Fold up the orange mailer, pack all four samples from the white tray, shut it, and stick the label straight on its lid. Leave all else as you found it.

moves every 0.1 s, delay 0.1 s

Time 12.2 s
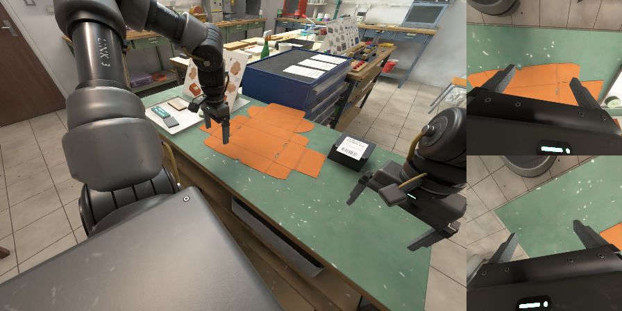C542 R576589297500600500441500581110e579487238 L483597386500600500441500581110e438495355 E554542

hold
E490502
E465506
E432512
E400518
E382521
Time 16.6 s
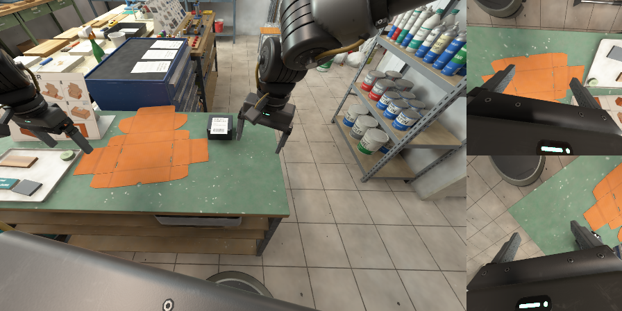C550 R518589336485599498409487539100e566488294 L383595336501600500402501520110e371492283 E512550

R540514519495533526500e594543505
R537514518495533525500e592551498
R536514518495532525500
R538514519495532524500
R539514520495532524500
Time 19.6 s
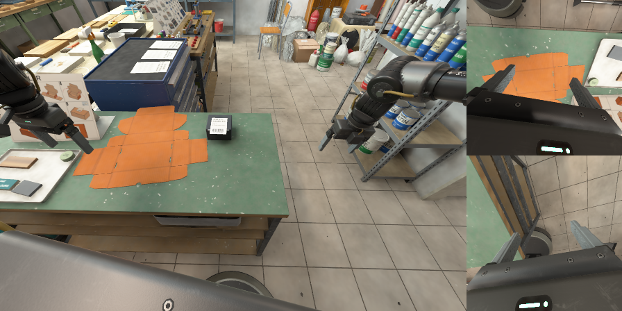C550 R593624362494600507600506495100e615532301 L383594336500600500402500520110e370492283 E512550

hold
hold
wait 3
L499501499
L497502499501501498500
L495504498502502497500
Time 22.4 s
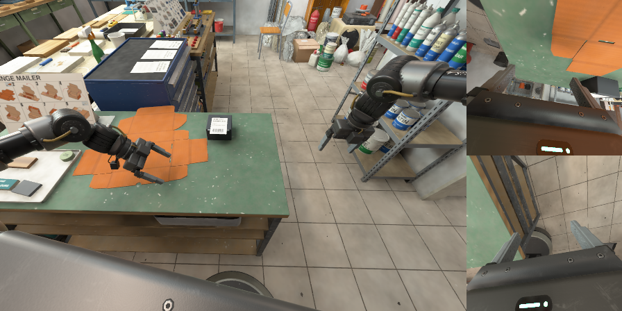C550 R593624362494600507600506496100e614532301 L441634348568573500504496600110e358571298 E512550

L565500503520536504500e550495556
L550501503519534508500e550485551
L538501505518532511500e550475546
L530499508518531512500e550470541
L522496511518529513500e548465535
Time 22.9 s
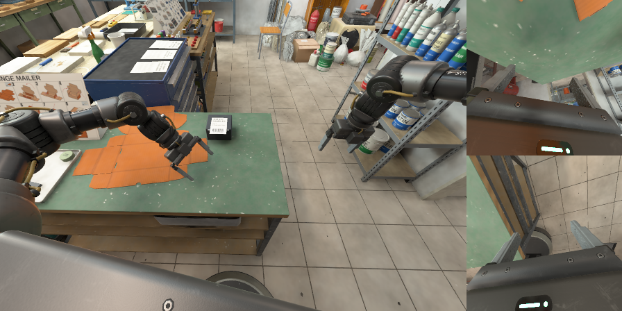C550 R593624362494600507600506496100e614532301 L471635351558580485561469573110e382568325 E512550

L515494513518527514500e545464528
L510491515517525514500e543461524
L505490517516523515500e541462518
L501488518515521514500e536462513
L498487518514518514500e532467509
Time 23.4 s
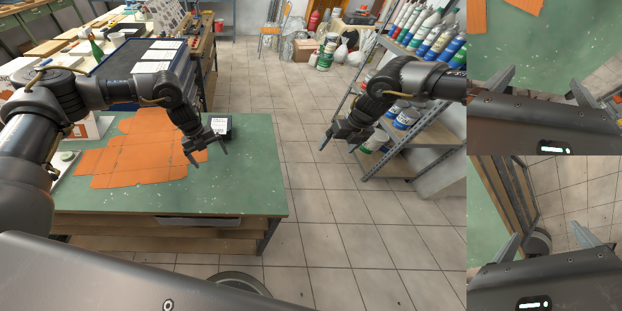C550 R593623362494600507600506496100e614532301 L479632357531594490592473529110e404550338 E512550

L497486518512515512500e527468505
L495488516510513511500e524473503
L495488514508510509500e519476501
L496489512506508507500
L498493507504505505500
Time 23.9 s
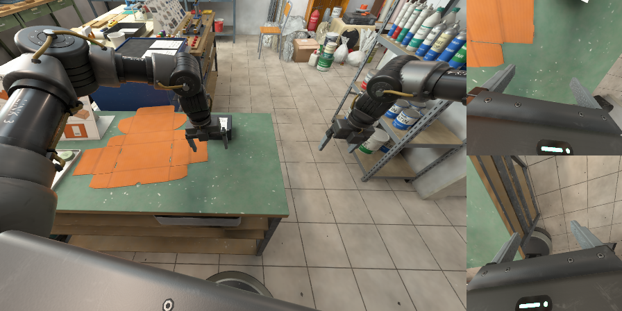C550 R593623362494600507600506496100e614532301 L477626366511599503599489500110e416536341 E512550

L499496504503503503500
hold
L499500500
hold
hold
hold
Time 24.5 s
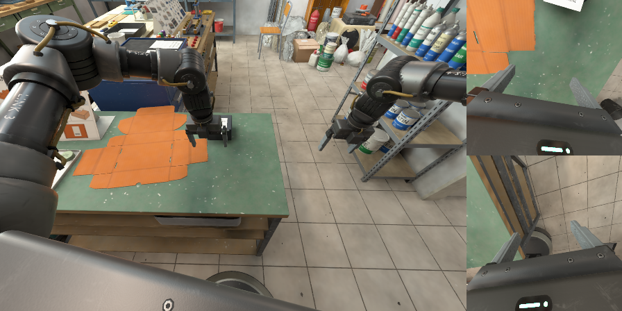C550 R593624362494600507600506496100e614532301 L476624368506600507600494495110e419533341 E512550

B500500502
L500500500 B500500508
B499500515
B499500522
R498499500 B498500528
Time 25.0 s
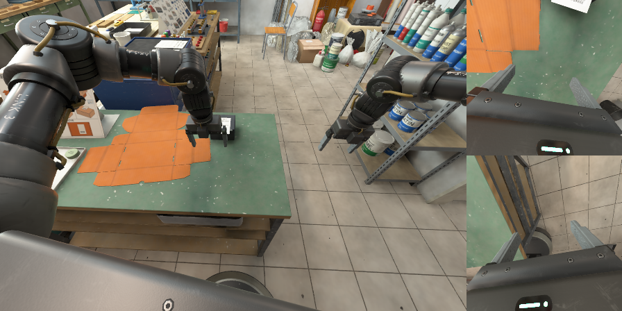C550 R593624362494600507600506496100e615532300 L476624368506600507600494495110e420533341 E512550

L498500500 B498500534
B498500540
R499500500 B498500546
B497500553
B496500558
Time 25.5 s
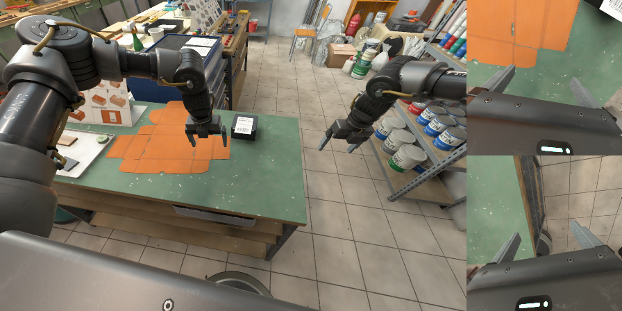C550 R593624362494600507600506496100e616532299 L476624368506600507600494495110e421533342 E512550

R498499500 L498499499500499500500 B496500562
B496500567
B496500571
B496500574
B496500578
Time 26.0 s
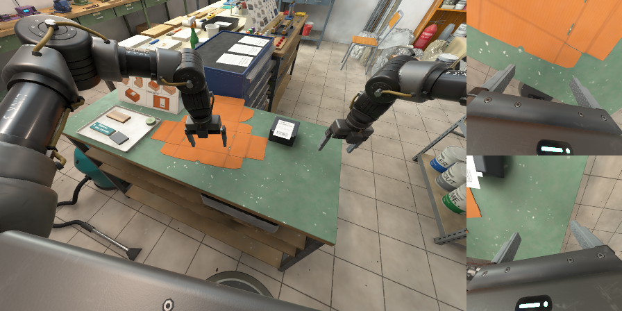C550 R592624362494600507600506496100e616532299 L476624368506600507600494496110e422533343 E512550

B496500581
R499499500 B495500583
L499500499 B495500585
B495500586
B495500587
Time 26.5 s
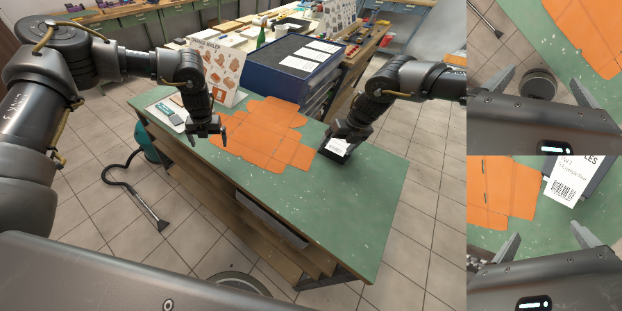C550 R592624362494600507600506496100e616532298 L476624368506600507600494496110e423533343 E512550

B495500587
B495500588
B495500587
B495499586
B496500582
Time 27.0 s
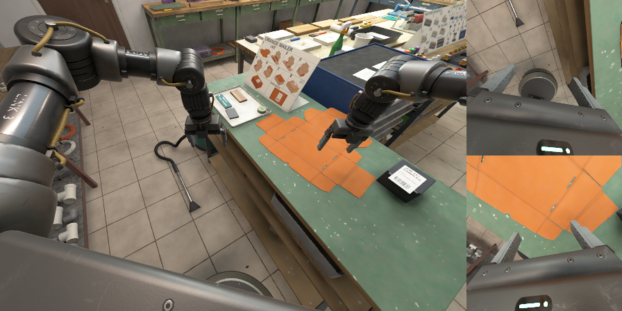C550 R592624362494600507600506496100e616532298 L475624367506600507600494496110e422533343 E512550

B496500580
B496500577
B495500574
B496500570
B496500566
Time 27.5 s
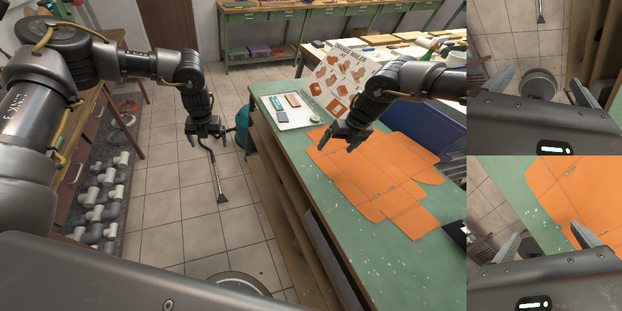C550 R592624362494600507600506496100e616532299 L476624367506600507600494496110e422533343 E512550

R501500499 L501500500 B496500562
B496500556
B497500551
L501499499 B498500545
B498500539
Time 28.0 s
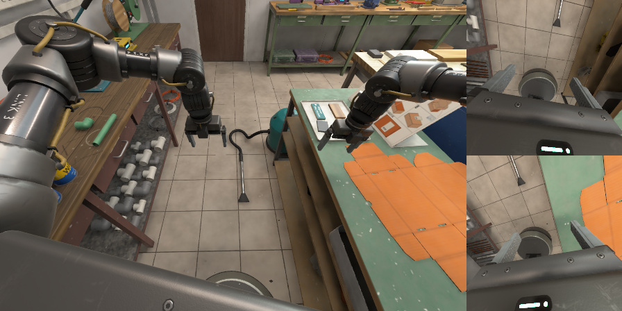C550 R592624362494600507600506496100e615532300 L476624368506600507600494496110e421534342 E512550

R501500500 B498500533
L501500500 B498500526
B499500520
R502500499 B499500513
R502500499 L502500500500501500500 B500500506
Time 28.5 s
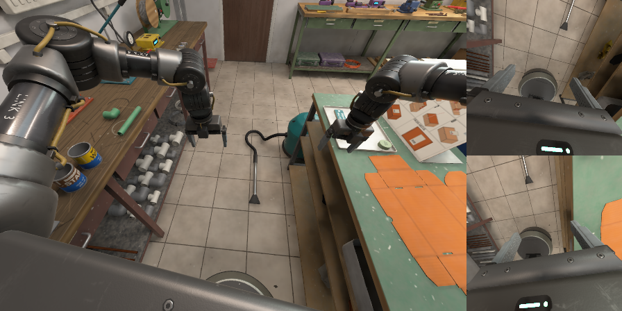C550 R593624362494600507600506496100e615532301 L476624368506600507600494496110e420534341 E512550

B503500501
B509500499
B518500498
B528500496
B537500495
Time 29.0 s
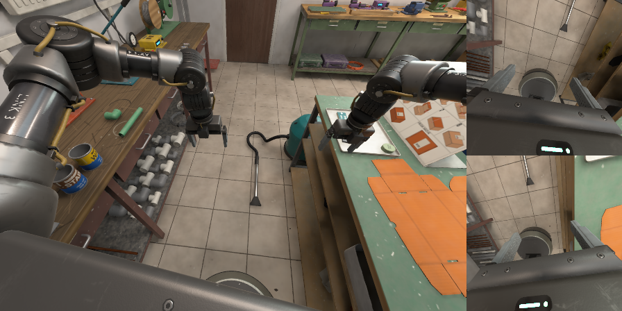C550 R593623362494600508600506496100e614532301 L476623368507600507600494495110e419534341 E512550

B544500494
B550499494
B555499494
B560499496
B565500497
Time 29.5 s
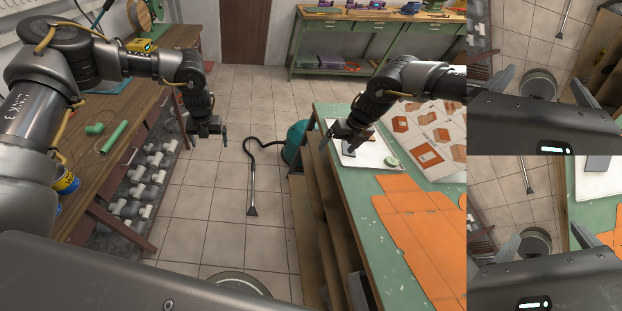C550 R593623362494600508600506496100e614532299 L476624368507600507600494495110e418534338 E512550

B566500497
B568500495
B567499494
B565499495
B563500496
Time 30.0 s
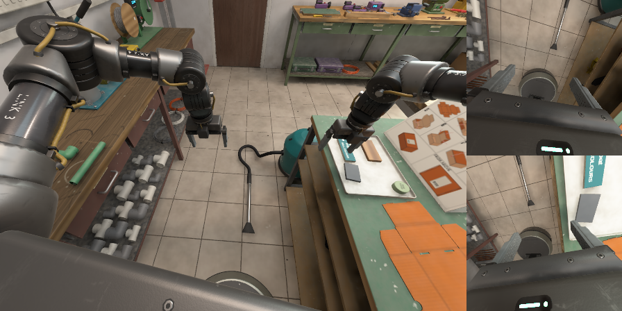C550 R593624362494600507600506496100e613532298 L476624368507600507600494495110e418534337 E512550

B559500497
B554500496
B547500496
B539500497
B532500498
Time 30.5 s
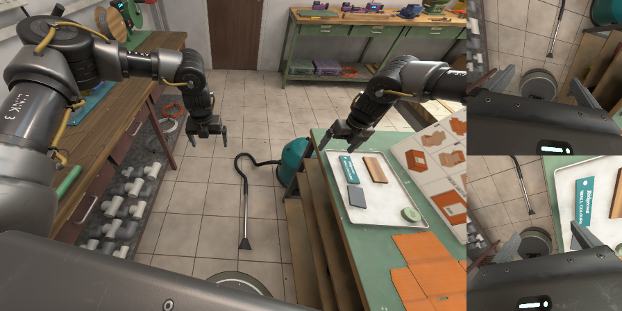C550 R593624362494600507600506496100e614532298 L476624367506600506600494495110e419533338 E512550

B524500498
B514500499
B505500499
B501500497
B500500490
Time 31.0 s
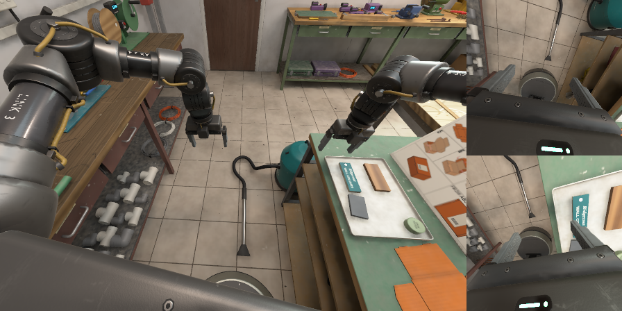C550 R593624362494600507600506496100e614532301 L476624367506600507600494495110e419533340 E512550

B501500482
B501500474
R502501501 B502500467
R502500499 L502499500 B502500459
B502500453
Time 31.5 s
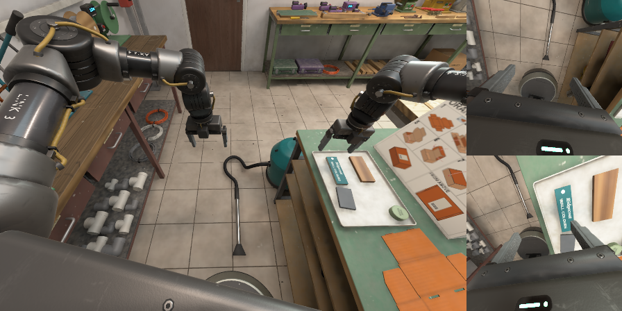C550 R593624362494600507600506495100e613532303 L476624367507600507600494495110e417534339 E512550

R501500498500501500500 B503500446
R501500499 B503500442
B503500436
B504499430
L501500499 B504499426
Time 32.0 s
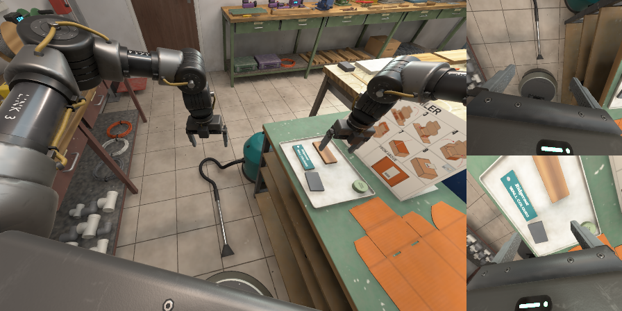C550 R593624362494600507600506495100e613532304 L477624368507600507600494495110e416533338 E512550

B504499422
R501500499 B504499421
B505499418
B505499417
B505499415
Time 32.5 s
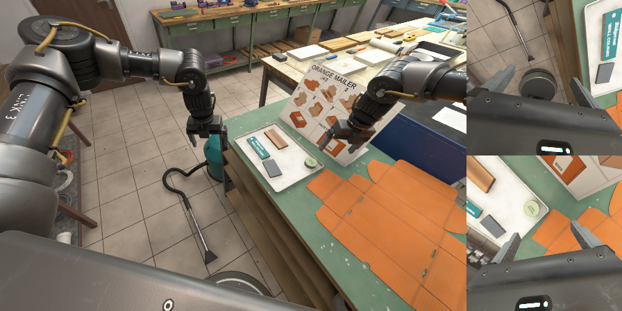C550 R594624362494600507600506495100e612532304 L477624368507600507600494495110e416534338 E512550

B504499415
B504499415
L500499499 B504499415
B505499417
B504499420
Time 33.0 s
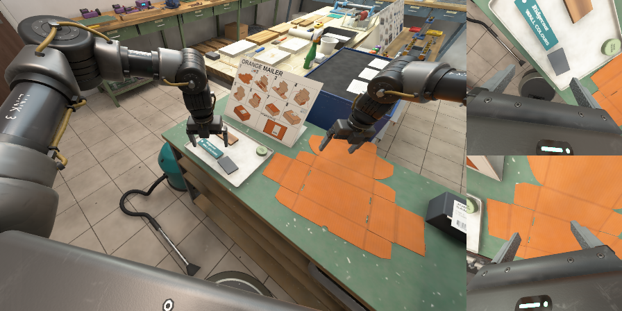C550 R593624362494600507600506495100e612532304 L477624368506600507600494495110e416534338 E512550

B504499423
B504499425
B504499430
B503499435
B503499440
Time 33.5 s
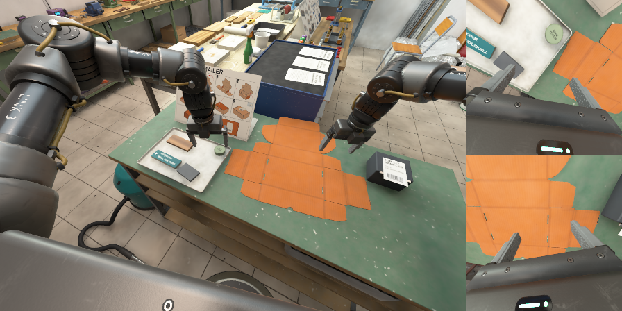C550 R593624362494600507600506495100e612532304 L477624368506600507600494495110e417534339 E512550

B502499446
L498500500 B502499451
R499499500 B502499458
B502499465
R498500501 L499500500 B501499472
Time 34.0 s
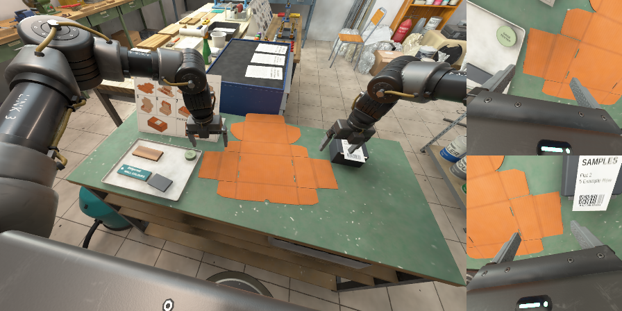C550 R593624362494600507600506495100e613532303 L476624368506600507600494495110e418534340 E512550

B501499480
B500499487
R499499500 L498499499
R499499500500499500500
hold
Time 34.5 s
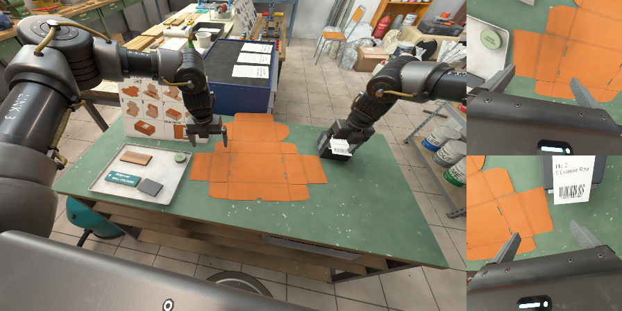C550 R593624362494600507600506495100e614532301 L476624368506600507600494495110e419534341 E512550

hold
hold
R489514482500499500500 L487512480500499500490 B500500500
R479527466 L473524461500498500500
R475538459500498500500 L467535453500498500500
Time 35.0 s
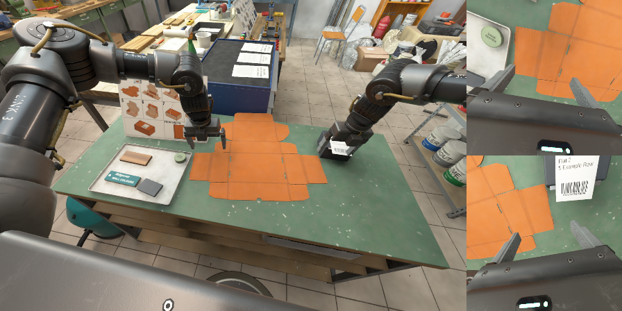C550 R590627358494600507600506496100e615532301 L473627363506600507600494496109e417534340 E512550

R480539468 L473537461500498500500
R489544481500499500500 L483544476
R497545493 L493547490e496531501
R500531499 L498533498e502521502
R500514500 L500514500e501508500
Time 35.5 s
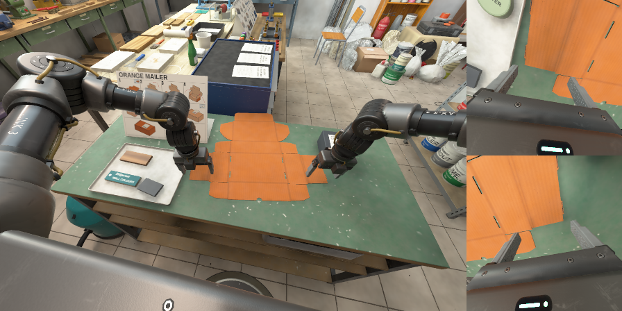C550 R584647347494600507600506498100e620544300 L464646350506600507600494498100e406547339 E512550

hold
hold
hold
hold
hold
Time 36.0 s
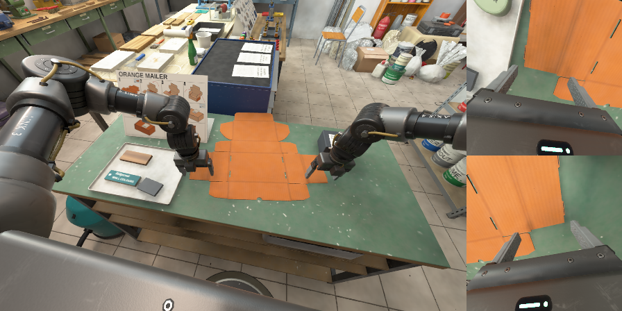C550 R584647347494600507600506498100e620546300 L464647350506600507600494498100e407549339 E512550

R501500500 L501501501
R501500499
hold
hold
hold
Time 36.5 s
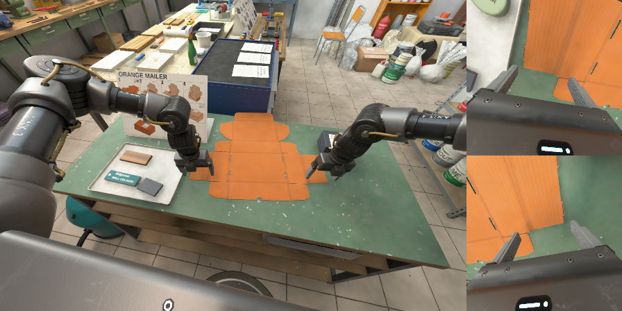C550 R585648347494600507600506498100e620546300 L464647350506600507600494498100e407549339 E512550

R499510500 L499510499
R498519500e494510505 L498520499500500499500e500507501
R498523500 L498523499e502514500
R499518501 L500518501e501512500
R499512499 L501512499e501511500
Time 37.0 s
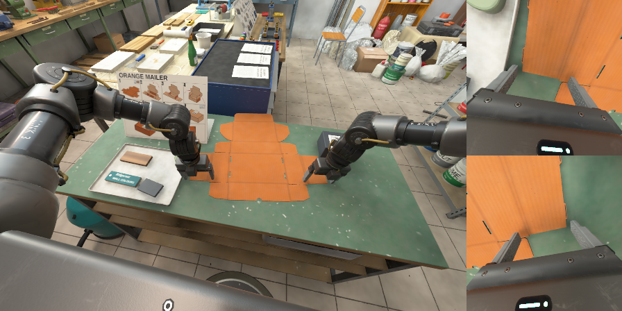C550 R584655347494600507600506498100e618550301 L464655350507600507600493498100e408552339 E512550

R499505500 L501505500e501504500
R497504500 L503503500e503505500
R494504500 L505503500
R493504500 L507503500
R491503499 L508503499
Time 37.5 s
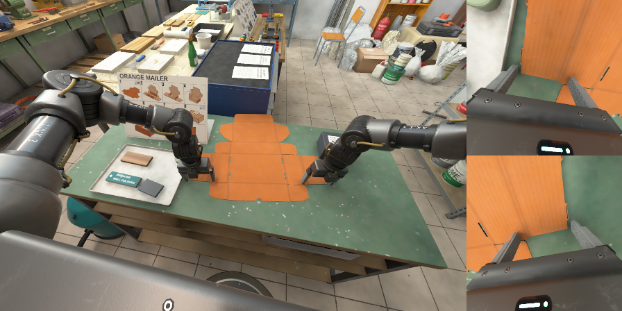C550 R584658348496600507600504498101e617553303 L464658351505600507600495498101e409557340 E512550

R491502492500501503500 L507501495500501498500
R493500483 L504499490
R494500472499503503500 L501499482499502498500
R493500463499504502500 L500499476499503498500
R493500458499505502500 L499499474500504498500
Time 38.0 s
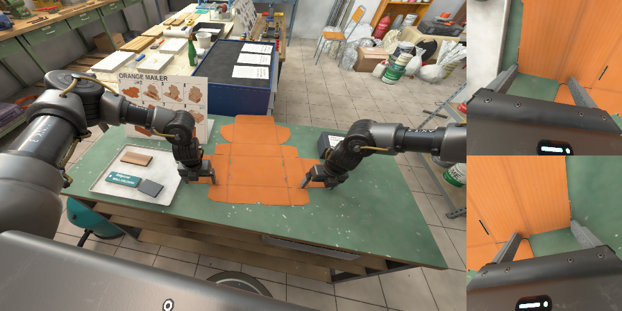C550 R582658340496600508600504496101e619552300 L465657346505600507600495496101e409557339 E512550

R493500458500504502500 L500499475500504498500
R493500460499504503500 L500499476500504498500
R493500460499504502500 L500500476500504499500
R492500460499504502500e511501490 L500500476499504499500e500501500
R492501458499504501500e510501491 L500500475499504499500e501501501
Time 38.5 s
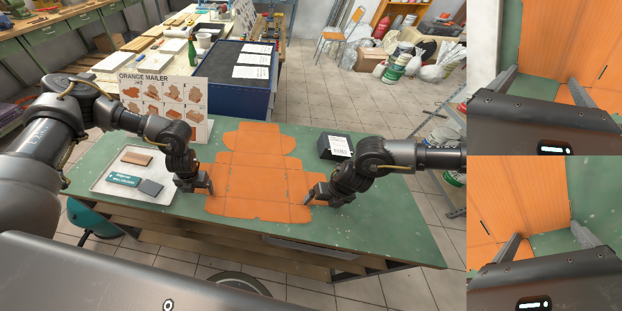C550 R580658322496600508599505489101e627553294 L464657335506600507599495489101e407558339 E512550

R492500459500504502500e509503491 L500499474499504499500e502502500
R492500459499504502500 L500499474500504498500e500504499
R493500466500504502500 L501499478
R494501475 L501500484499502499500
R496502485 L501501491
